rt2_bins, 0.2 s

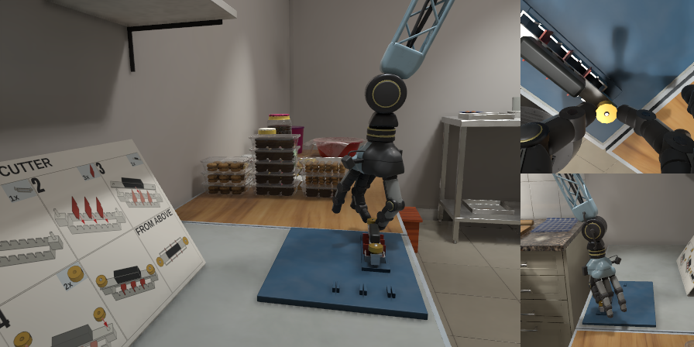R 618 -235 69, 2 -7 -100, 30 -95 7, 22, tips 0 -24 175, 30 94 176, 0 21 177, -30 97 176. Camera 1005 537 334, -16 -97 -19, -99 17 -2

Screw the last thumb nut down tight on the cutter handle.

0 128 128 128 128 128 138 242 128 125 129 128 128 128 128 132 130 128 128 128
